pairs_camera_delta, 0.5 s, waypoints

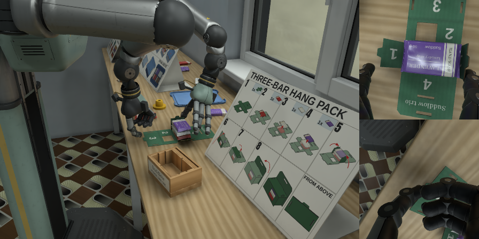R -139 45 1037, 9 84 53, 54 -49 68, 0, tips 0 0 146, 23 11 108, 0 11 108, -23 11 108. L 34 15 1060, -38 91 16, -32 -29 90, 126, tips 0 75 145, 23 -103 129, 0 -74 146, -23 -102 129. Base. Camera 515, 0 -90 -43

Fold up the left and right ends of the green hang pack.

R: position x=+1 y=+15 z=+7 thumb thumb_x=+0 thumb_y=+0 thumb_z=+0 index index_x=+0 index_y=+0 index_z=+0 middle middle_x=+0 middle_y=+0 middle_z=+0 ring ring_x=+0 ring_y=+0 ring_z=+0 | L: position x=+0 y=+14 z=+5 rotation rx=+9.3 ry=-1.3 rz=+2.6 thumb thumb_x=+0 thumb_y=+1 thumb_z=+0 index index_x=+0 index_y=+0 index_z=+0 middle middle_x=+0 middle_y=+0 middle_z=+1 ring ring_x=+0 ring_y=+0 ring_z=+0 | base forward=+0 left=+0 turn_left=+0.0
